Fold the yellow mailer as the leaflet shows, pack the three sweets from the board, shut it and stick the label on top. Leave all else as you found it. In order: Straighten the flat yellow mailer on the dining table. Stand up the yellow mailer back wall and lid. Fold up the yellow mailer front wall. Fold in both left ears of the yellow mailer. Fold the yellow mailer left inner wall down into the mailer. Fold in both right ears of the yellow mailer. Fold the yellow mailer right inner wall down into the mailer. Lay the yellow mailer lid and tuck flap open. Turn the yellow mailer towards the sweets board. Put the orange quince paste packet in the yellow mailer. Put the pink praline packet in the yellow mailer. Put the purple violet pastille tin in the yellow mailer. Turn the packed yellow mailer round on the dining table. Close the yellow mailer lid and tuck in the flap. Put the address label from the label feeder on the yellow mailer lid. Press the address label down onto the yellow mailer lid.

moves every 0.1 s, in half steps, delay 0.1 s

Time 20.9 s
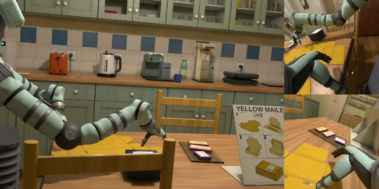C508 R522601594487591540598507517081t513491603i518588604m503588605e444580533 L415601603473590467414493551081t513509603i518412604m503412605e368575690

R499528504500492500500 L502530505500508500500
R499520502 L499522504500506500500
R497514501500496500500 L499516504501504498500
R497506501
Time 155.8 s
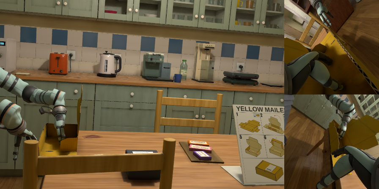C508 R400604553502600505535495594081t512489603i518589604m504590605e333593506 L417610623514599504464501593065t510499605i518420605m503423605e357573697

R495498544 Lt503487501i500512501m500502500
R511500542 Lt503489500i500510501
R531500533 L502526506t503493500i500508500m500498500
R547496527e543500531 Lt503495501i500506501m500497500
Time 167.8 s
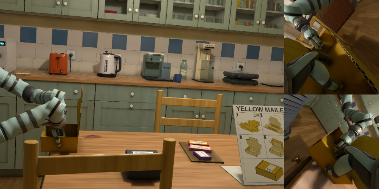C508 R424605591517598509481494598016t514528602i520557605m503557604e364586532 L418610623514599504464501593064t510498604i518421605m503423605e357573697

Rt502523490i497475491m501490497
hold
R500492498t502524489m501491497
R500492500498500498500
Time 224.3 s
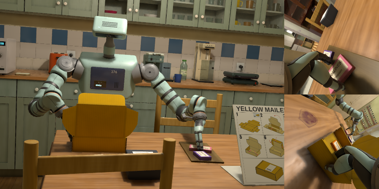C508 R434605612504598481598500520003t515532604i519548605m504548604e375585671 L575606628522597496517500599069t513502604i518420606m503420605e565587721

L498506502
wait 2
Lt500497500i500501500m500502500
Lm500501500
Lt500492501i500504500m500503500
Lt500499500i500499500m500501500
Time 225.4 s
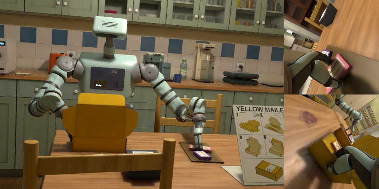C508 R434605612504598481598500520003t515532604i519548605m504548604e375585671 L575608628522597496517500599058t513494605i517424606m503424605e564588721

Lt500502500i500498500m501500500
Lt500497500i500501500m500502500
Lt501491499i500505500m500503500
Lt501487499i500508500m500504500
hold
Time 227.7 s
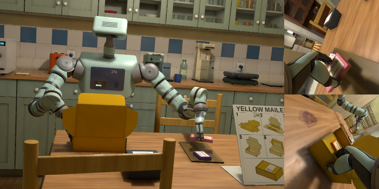C508 R434605612504598481598500520003t515532604i519548605m504548604e375585671 L574595628522597496518500598051t513490604i518427605m503427605e568584718

L398472507498526498500
L398474507498528498500e487506480
L398478507498528498500e481508475
Rt504529484i497482492 L398482507498526500500e483506474
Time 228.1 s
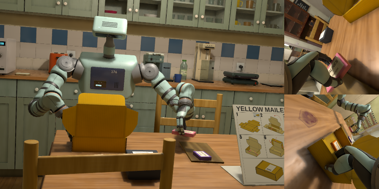C508 R434605612504598481598500520003t515532604i519548605m504548604e375585671 L552591629523597490537501593051t513490604i518427605m503427605e566585716

L398482505498526500500e481502469
L396484505498528498500t502487499e477502463
L396484503498528498500e473502459
L398486501498528500500e469504457
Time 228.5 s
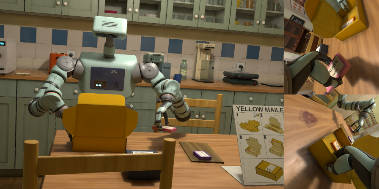C508 R434605612504598481598500520003t516532604i521548605m504548604e375585671 L529588630522596484555501583051t513490604i518427605m503427605e562585710

L398488499498530500500e465502455
L398488497498532498500e459500453
L400490493498532498500e453500451
L400492489498532500500e449500451
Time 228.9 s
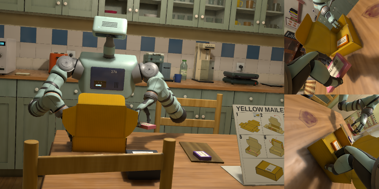C508 R434605612504598481598500520003t516532604i521548605m504548604e375585671 L507586629519596478573501568051t514490605i518427605m503427605e555585700

L404494483498534500500t499486498e447498453
L408494481496536498500e447494457
L414498482496536498500e447494461
L422502482496534498500e447496467
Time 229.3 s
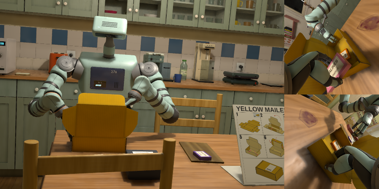C508 R433605612504598481598500520003t516532604i521548605m504548604e375585671 L485585624514595472588501547051t513490604i518427605m503427605e543585690

L430506484498534498500
L438510486498532500500
L456522489500524500500
L472536493504516502500
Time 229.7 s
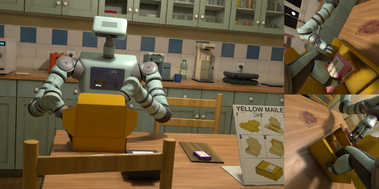C508 R433605612504598481598500520003t516532604i521548605m504548604e375585671 L470588620508594468597500524051t513490604i518427605m503427605e533583683

L486544496508508502500
L496550498510502502500
L500544498508500502500
L502534500506500502500e488514510
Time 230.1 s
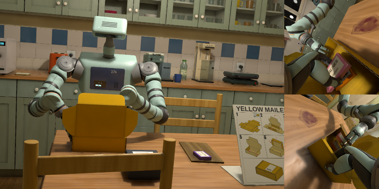C508 R433605612504598481598500520003t516532604i521548605m504548604e375585671 L467599619505596474598500518051t513490604i518427605m503427605e529585684

L502526500506500502500
L500518502504500500500
L500508502502500500500t501487499
Ri496481491 Lt501491499i500506500m500504500
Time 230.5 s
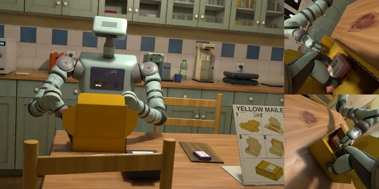C508 R433605612504598481598500520003t516532604i521548605m504548604e375585671 L467605619504597478598500518051t513490604i518427605m503427605e528588686

L502496502t500497500i500502500m500501500
Lt500501500i500499500m500499500
Rt505528485i500480490 Lt500501500i500498500m500498500
Lt500501500i500498500m500498500
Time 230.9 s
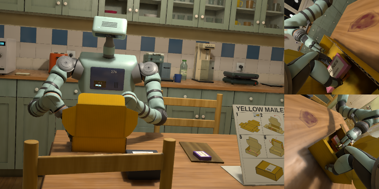C508 R433605612504598481598500520003t514533604i515548605m504548604e375585671 L467605619504597478598500518054t513492604i518426605m503426605e528588686

Lt500502500i500498500m500498500
Lt500503500i500497500m500497500
Lt500506500i500497500m500497500
Li500499500m500499500
hold
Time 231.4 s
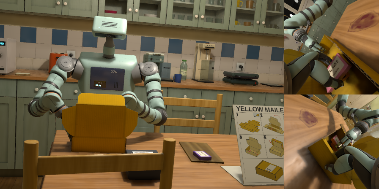C508 R433605612504598481598500520003t516532604i518548605m504548604e375585671 L468605619504597478598500518062t513496605i518422605m503422605e528588686

L500490502i500501500m500501500
L498458510492500498500
L500426518484500498500
L506428518486500498500
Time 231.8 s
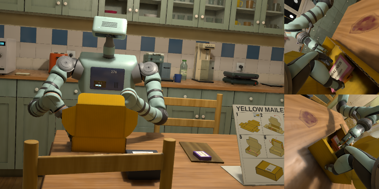C508 R433605612504598481598500520003t516532604i518548605m504548604e375585671 L467599620505596473598500518063t513499605i518423605m503423605e529587685

L516444512490500498500
L532464507492500498500e520494503
L552482503496498500500e528502513
L572494502498498500500e541502521
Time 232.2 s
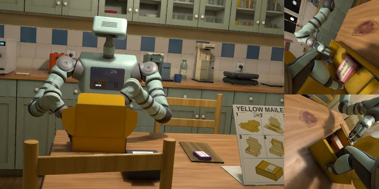C508 R433605612504598481598500520003t516532604i518548605m504548604e375585671 L473589622507594466598500518063t513499605i518423605m503423605e533584684

L590500500498498500500e551500527
L598500497e553498527
L600500493500498500500e547496525
L598500491500496498500e543492525
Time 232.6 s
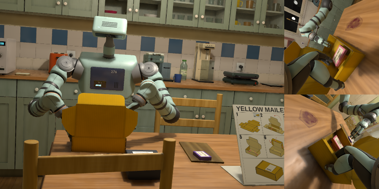C508 R433605612504598481598500520003t516532604i518548605m504548604e375585671 L493589621507593465598500520063t513499605i518423605m503423605e545584690

L598500489498496498500e539490523
L598500487e533490519
L598500485498498498500e530488515
L598502485e526486511
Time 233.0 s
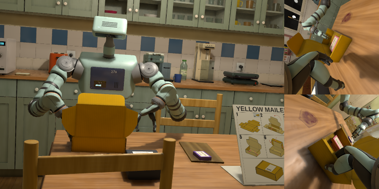C508 R433605612504598481598500520003t516532604i518548605m504548604e375585671 L515590618508593464598500521063t513499605i518423605m503423605e554582696

Rt503528485i498481491 L598502485498498498500e522486507
L597502483498496498500e518482502
L597502481i500499500m500499500e516480496
L597500481498496500500e512478490
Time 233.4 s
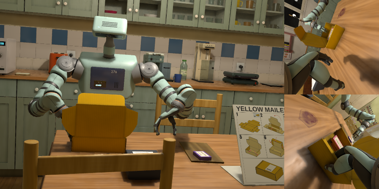C508 R433605612504598481598500520003t516532604i520548605m504548604e375585671 L537591614509593464597500523063t513499605i518423605m503423605e560579698

L595502481
L595502479498498498500
L595502477t500501500
L593502475498496496500
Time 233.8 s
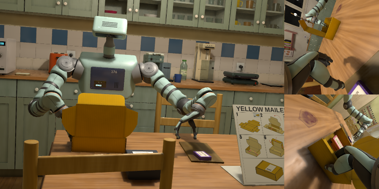C508 R434605612504598481598500520003t516532604i520548605m504548604e375585671 L559592609508592463597501524064t513499605i518422605m503422605e563573696

L585500476
L552498487
L516496496500498498500
hold
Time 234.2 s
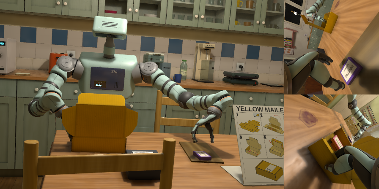C508 R434605612504598481598500520003t516532604i520548605m504548604e375585671 L574593604510592462597500526065t513499605i518422605m503422605e563563689

hold
hold
L494522502
L490546500
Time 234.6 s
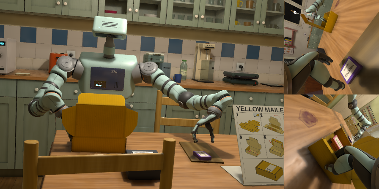C508 R434605612504598481598500520003t516532604i520548605m504548604e375585671 L574594604510592462597500526065t513499605i518422605m503422605e563563689

L492544500500498500500
L494534502
L496526502
L498520504
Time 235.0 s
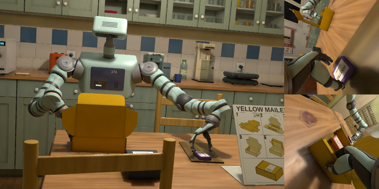C508 R434605612504598481598500520003t516532604i520548605m504548604e375585671 L573604604511592463596500527065t513499605i518422605m503422605e561567689

L498516504
L498512502
L498504502
hold
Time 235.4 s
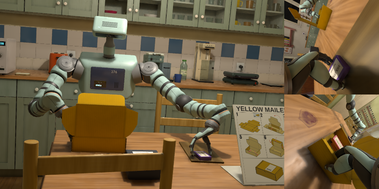C508 R434605612504598481598500520003t516532604i520548605m504548604e375585671 L573608604511592463596500527065t513499605i518422605m503422605e560568689

hold
Lt500498500i500502500m500501500
Lt500494500i500505500m500502500
Lt500499500i500502500m500501500
Lt500493500i500505500m500503500
Lt500498500i500502500
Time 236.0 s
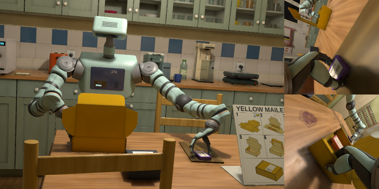C508 R434605612504598481598500520003t516532604i520548605m504548604e375585671 L573608604511592463596500527060t513496605i518425605m503423605e560568689

Lt500498500i500502500m500501500
Lm500502500
hold
Li500501500
Lt500496500i500504500
Lt499498500i500502500m500502500
Lt500497500i500502500
Lt500492500i500505500m500503500
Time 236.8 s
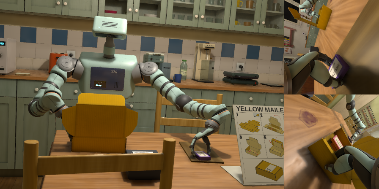C508 R434605612504598481598500520003t516532604i520548605m504548604e375585671 L573608604511592463596500527052t513492605i518429605m503427605e560568689

Lt501487499i500509500m500504500
Lt501487499
Lt501486498i499511499m500505499
Lm500505499
hold
Li500511499
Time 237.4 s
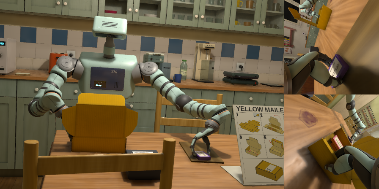C508 R434605612504598481598500520003t516532604i520548605m504548604e375585671 L573608604511592463596500527048t513490605i517431605m503430605e560568689

hold
L498492504
L498486504
L498476502
L498466502
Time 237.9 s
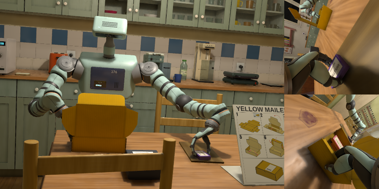C508 R434605612504598481598500520003t516532604i520548605m504548604e375585671 L573607604511592463596500527048t513490604i518431605m503430605e560568689

L498456504
L498446504
L498454504
L498474504
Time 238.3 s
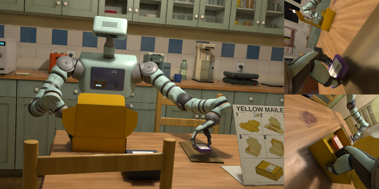C508 R434605612504598481598500520003t516532604i520548605m504548604e375585671 L573598604511592463596500527048t513490604i518431605m503430605e562565689

hold
hold
L498496502
hold
hold
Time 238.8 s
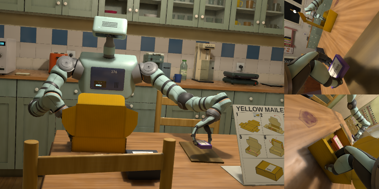C508 R434605612504598481598500520003t516532604i520548605m504548604e375585671 L573596604511592463596500527048t513490604i518431605m503430605e562565689

L457494519500502500500
L417492534
L403492537500504500500
L399490531502506502500
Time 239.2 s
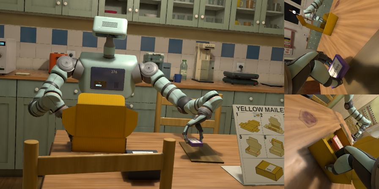C508 R434605612504598481598500520003t516532604i520548605m504548604e375585671 L562595608511592463597499526047t513490604i518431605m503430605e563571694

L399486525e484530510
L399484523502504502500e480526503
L399482523502504502500e482518498
L401480521502504502500e482512492
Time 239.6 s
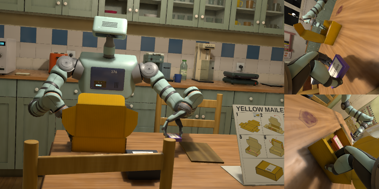C508 R434605612504598481598500520003t516532604i520548605m504548604e375585671 L540593613510593463597499523048t513490604i518431605m503430605e561578699

L401478521502504502500e478510487
L399478523502504502500
L399480523502504502500
L401482521500504502500
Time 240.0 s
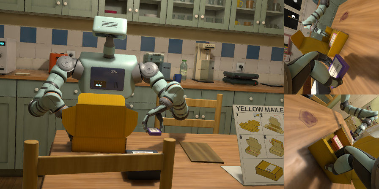C508 R434605612504598481598500520003t516532604i520548605m504548604e375585671 L518589618508593465598499521048t513490604i518431605m503430605e557581697

L401484519500504500500e465508473
L399488517502504500500e455508469
L400492511502504502500e451506467
L400494505502504502500e447504467
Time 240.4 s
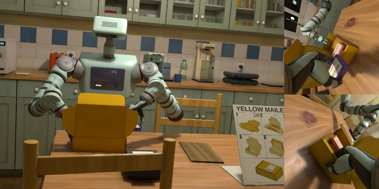C508 R434605612504598481598500520003t516532604i520548605m504548604e375585671 L496586621507593465598499518047t513490604i518431605m503430605e550582692

L402500497502504502500e439502466
L408504491500504502500e437502468
L424510490e445506478
L442518490498502500500
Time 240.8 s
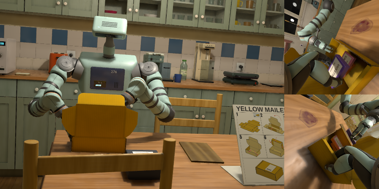C508 R433605612504598481598500520003t516532604i520548605m504548604e375585671 L475588620506594466599500516047t513490604i518431605m503430605e537582684

L464530493496502500500
L482540496494500500500
Rt502528485i497480490 L494538496
L500530498496500500500
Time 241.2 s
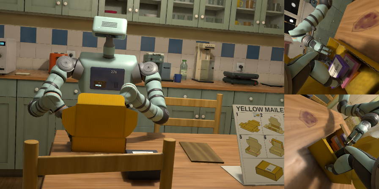C508 R433605612504598481598500520003t516532604i520548605m504548604e375585671 L468596618506593464599499515047t513490604i518431605m503430605e530586684

L502524500496500500500
L502518502496500500500
L502510502
Lt500490499i500508499m500503500
